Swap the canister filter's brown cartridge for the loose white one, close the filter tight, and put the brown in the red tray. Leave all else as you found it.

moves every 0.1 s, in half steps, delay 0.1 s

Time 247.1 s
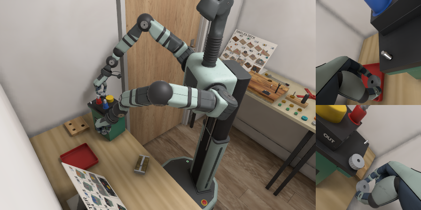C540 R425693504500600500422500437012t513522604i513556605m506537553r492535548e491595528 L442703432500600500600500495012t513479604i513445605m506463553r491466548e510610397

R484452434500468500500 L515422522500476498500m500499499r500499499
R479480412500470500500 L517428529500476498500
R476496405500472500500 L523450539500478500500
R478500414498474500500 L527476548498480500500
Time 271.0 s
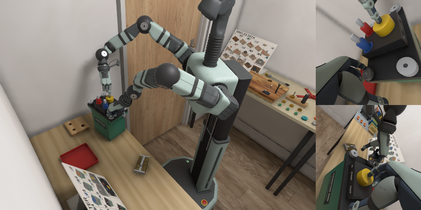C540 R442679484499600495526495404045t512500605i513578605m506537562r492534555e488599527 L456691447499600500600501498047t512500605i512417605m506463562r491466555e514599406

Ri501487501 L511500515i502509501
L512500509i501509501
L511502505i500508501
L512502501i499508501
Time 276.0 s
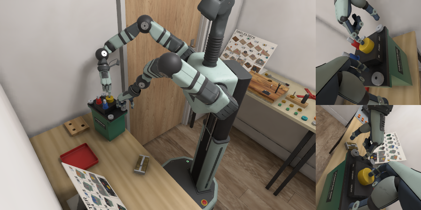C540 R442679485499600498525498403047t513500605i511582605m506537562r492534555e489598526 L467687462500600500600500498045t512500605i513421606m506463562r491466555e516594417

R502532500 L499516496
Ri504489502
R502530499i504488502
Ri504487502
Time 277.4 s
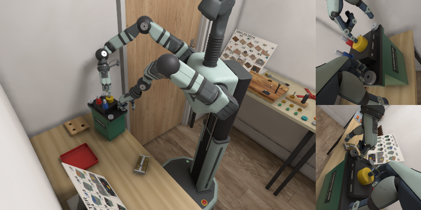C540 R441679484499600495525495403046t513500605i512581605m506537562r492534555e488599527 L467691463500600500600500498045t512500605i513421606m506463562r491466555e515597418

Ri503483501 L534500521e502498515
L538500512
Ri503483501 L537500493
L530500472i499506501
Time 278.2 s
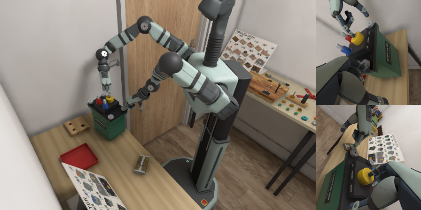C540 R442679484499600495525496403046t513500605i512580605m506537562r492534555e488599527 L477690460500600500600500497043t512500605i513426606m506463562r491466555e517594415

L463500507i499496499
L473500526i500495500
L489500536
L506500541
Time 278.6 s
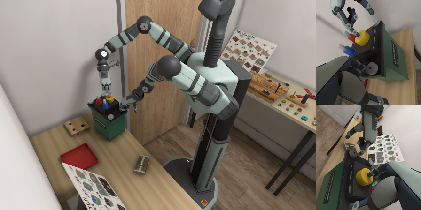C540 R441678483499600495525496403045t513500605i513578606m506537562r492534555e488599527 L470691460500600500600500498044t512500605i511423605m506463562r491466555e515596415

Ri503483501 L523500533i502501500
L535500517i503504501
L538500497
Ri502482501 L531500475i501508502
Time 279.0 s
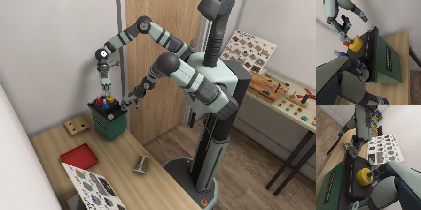C540 R441679484499600495525495403046t513500605i513579605m506537562r492534555e489599527 L473691466500600501600500497048t512500605i513415604m506463562r491466555e516596421

Ri502481501 L514502460i499509501
Ri503480501 L493502453
Ri504479501 L472502462i496502500
L461502484i497497500e490514481
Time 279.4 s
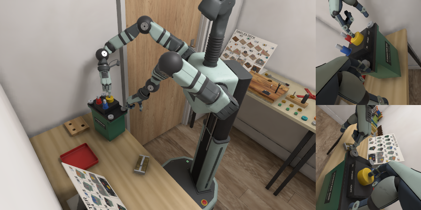C540 R442679484499600495525496403046t513500605i512580605m506537562r492534555e488599527 L477691460500600500600500497042t512500605i515427606m506463562r491466555e517594415

Ri504480500 L462502505i498495500
L471500526i499493499
Ri503482500 L488500538i500495499
L508500543i501495499
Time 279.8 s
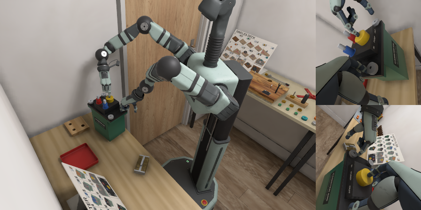C540 R441678483499600495525496403045t513500605i513577605m506537562r492534555e488599527 L470691460500600500600500498043t512500605i511424606m506463562r491466555e515596415

Ri502483500 L522500535i502498500
L535500517i503502501
Ri502482501 L538500497i503505501
L531502475i501508502
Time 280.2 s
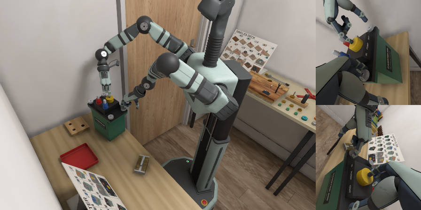C540 R441679484500600495525495403045t513500605i513579605m506537562r492534555e488599527 L473691466500600501600500497049t512500605i512414604m506463562r491466555e515596420

L516502461i499510501
L493502453i496509501
Ri504478502 L473502458
Ri504478501 L462502480i496497500
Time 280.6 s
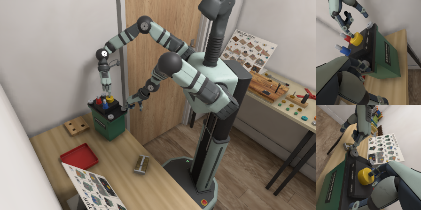C540 R442679484499600495525496403046t513500605i511581605m506537562r492534555e488599527 L477691461500600500600500496042t512500605i516428606m506463562r491466555e516594415

Ri504479501 L462502505i497494499
L468502527i498492499
L486502538i500493499
Ri503482500 L506500541i501495500
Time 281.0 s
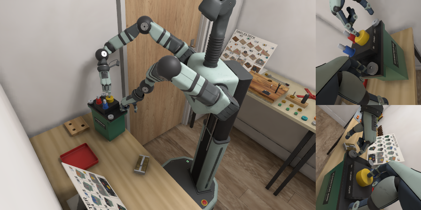C540 R442678483499600495525496403044t513500605i513577606m506537562r492534555e488599527 L470691460500600500600500498043t512500605i510424605m506463562r491466555e515596415

Ri503482500 L523500533i503498500e498502522
L535500517i503502501e501498511
L536500495i502505501
L531500475i501507501
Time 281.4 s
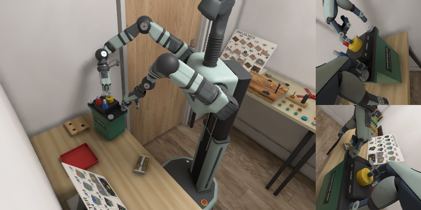C540 R441679484499600495525495403045t512500605i513579605m506537562r492534555e488599527 L473691466500600501600500497048t512500605i513415604m506463562r491466555e515597420

L514502460i499508501
L493502453i498508501
L473502458i497502500
Ri503479501 L460500480i497497500
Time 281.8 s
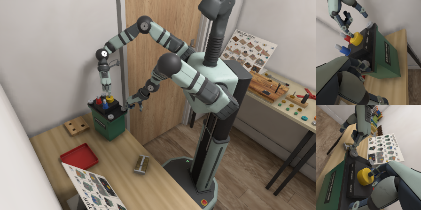C540 R442679484499600495525496403046t512500605i512580605m506537562r492534555e488599527 L477691461500600501600500496042t512500605i516427606m506463562r491466555e516595415

Ri503480501 L456502503i497493500
L456502526i497491499
Ri503482501 L467500531i498493499
Ri503482501 L485500517i499496499
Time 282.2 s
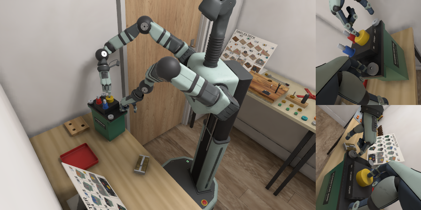C540 R442678483499600496525496403044t513500605i513577605m506537562r492534555e488599527 L469691460500600501600500497044t512500605i512423606m506463562r491466555e514597415

Ri503481501 Li501499500
Li502501500
hold
L508502508
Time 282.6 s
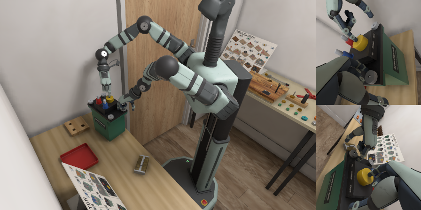C540 R441679484499600495525496403046t513500605i513579606m506537562r492534555e488599527 L467691462500600500600500497046t512500605i512420605m506463562r491466555e514598416

Ri503480500 L523502522
L535500525
L538500514
L536502495i500504501
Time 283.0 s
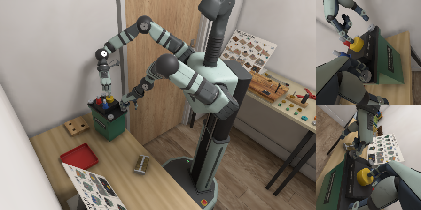C540 R441679484499600495525495403045t513500605i513579605m506537562r492534555e488599527 L471691466500600500600500497047t512500605i513418605m506463562r491466555e515597420

L529502474i499506501
L514502460i498507501e502498468
L491502452i496506501e498504460
L472502462
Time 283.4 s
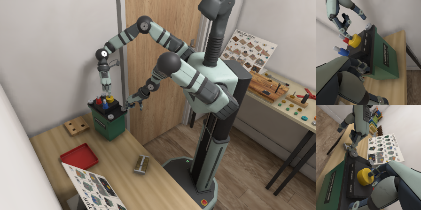C540 R442679484499600495525495403046t513500605i512580605m506537562r492534555e488599527 L478691463500600501600500496044t512500605i515424606m506463562r491466555e516595417

Ri504479500 L461502484i498499500
L463502507i499497499
L474500529i500497499
Ri503481501 L490500539
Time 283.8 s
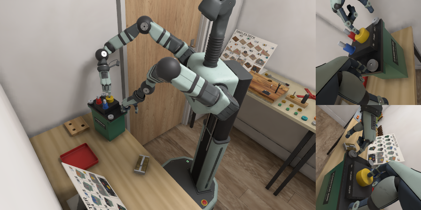C540 R442678483499600495525496403045t513500605i513577605m506537562r492534555e488599527 L471691458500600501600500497043t512500605i512424606m506463562r491466555e515597413

L506500541i502498500
Ri503482501 L521500532
L535500517i503504501
L538502495
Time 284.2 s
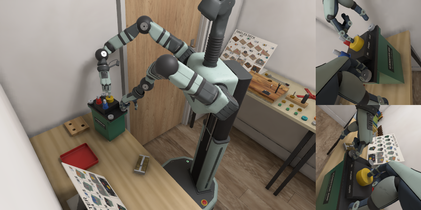C540 R441678484499600495525496403045t513500605i513578605m506537562r492534555e488599527 L471691465500600500600500498047t512500605i512416604m506463562r491466555e514597419

L531502475i500508502
L514502460i499508501
Ri503479501 L491502452i498506501
Ri503478501 L474500463i498501500
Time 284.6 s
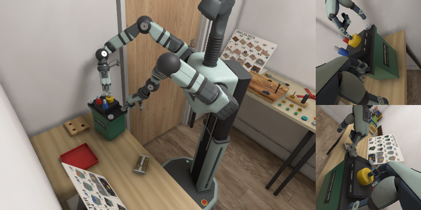C540 R441679484499600495525495403046t513500605i512580605m506537562r492534555e488599527 L478691463500600501600500496043t512500605i516425606m506463562r491466555e516595417

L462500486i497498500
Ri503480500 L457502506i497494499
L458502527i498492499
L468502529i499494499e489516518
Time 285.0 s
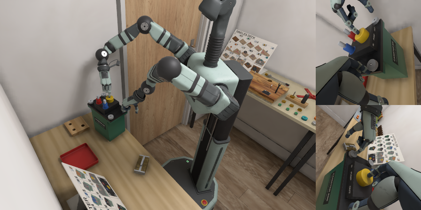C540 R442678483499600495525496403044t513500605i512577606m506537562r492534555e488599527 L471691458500600501600500497042t512500605i512427606m506463562r491466555e515597413

Ri503482500 L485500517i500496499e494512507
Li501499500
hold
hold
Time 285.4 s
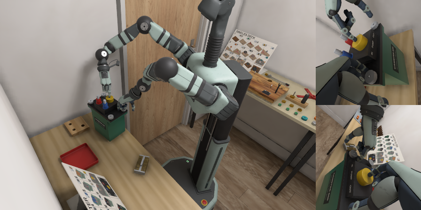C540 R441679484499600495525495403045t512500605i513579605m506537562r492534555e489599527 L467691462500600500600500497045t512500605i512421605m506463562r491466555e513599416

L501502502
L505502505
L507500506
L507500506
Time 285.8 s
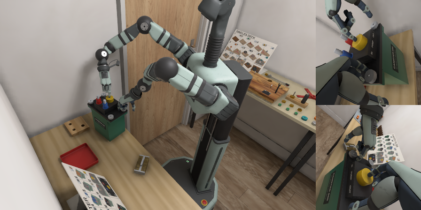C540 R442679484499600495525496403045t512500605i513578605m506537562r492534555e489599527 L468691462500600500600500497045t512500605i512421606m506463562r491466555e514599416

L509500506
L508502508
L508502508
L510500509
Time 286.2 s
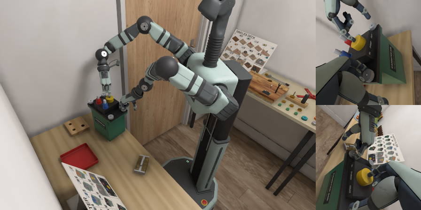C540 R442679484499600495525496403045t512500605i513578605m506537562r492534555e489599527 L470691464500600500600500497046t512500605i512420605m506463562r491466555e514598417

Ri503481501 L511500507i500503500
L511502507i501505501
L511500505i501507501
L514500503i501509501
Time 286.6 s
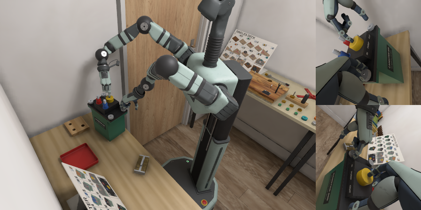C540 R441679484499600495525496403045t512500605i513579605m506537562r492534555e489599527 L471691465500600500600500497048t512500605i512416604m506463562r491466555e514598419

L514500501i500510501
L512500501i499510501
L511500497i498509501
L510502492i498507501
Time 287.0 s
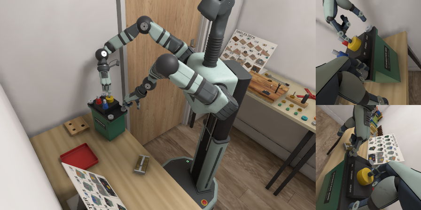C540 R441679484499600495525495403046t512500605i513580605m506537562r492534555e489599527 L474691466500600501600500497045t512500605i514421605m506463562r491466555e515597419

L507502489
Ri503479500 L505500487i498502500
L505500489i498499500
L502500490i499497500
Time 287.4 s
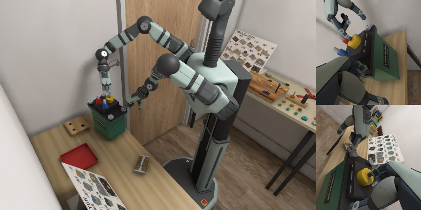C540 R442679484499600495525495403045t512500605i513579606m506537562r492534555e489599527 L476691465500600500600500497042t512500605i513428606m506463562r491466555e515596419

L499500489i499495500
L495500488i499494499
Ri502483501 L492502490i500493499
Ri502485501 L493502488i500492499
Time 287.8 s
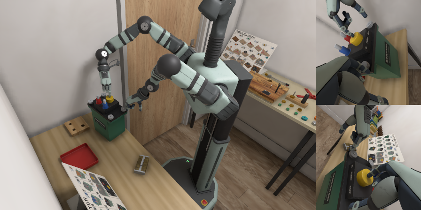C540 R442678484499600495525496403044t512500605i513575605m506537562r492534555e488599527 L477691462500600500600500497042t512500605i512427606m506463562r491466555e515596417

L493502488i500490499
Ri502486501 L489502487i499490498
Ri503487501 L486502490i499490498
L485502492i499489498
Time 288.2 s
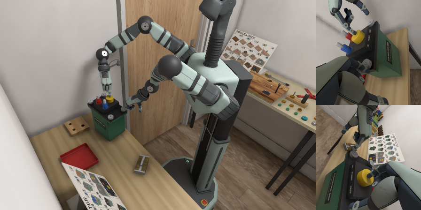C540 R442678484499600496525496403043t512500605i513575606m506537562r492534555e489599527 L476691460500600500600500497042t512500605i512426606m506463562r491466555e515596414

Ri502488501 L483502494i500488498
Ri502489501 L483500496
Ri502490500 L483500496i501488497
L482502499i502489497
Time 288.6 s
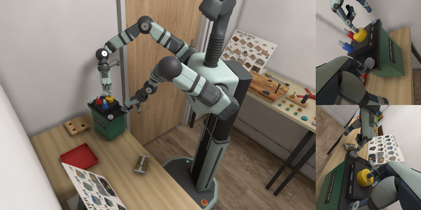C540 R442678484499600496525496403043t512500605i513575606m506537562r492534555e489599527 L475691458500600500600500497044t512500605i511423606m506463562r491466555e515596413

Ri502491500 L487502501
L489500503i500503501
Ri502490501 L489500503i500507502
Ri502490501 L489502503i499508502
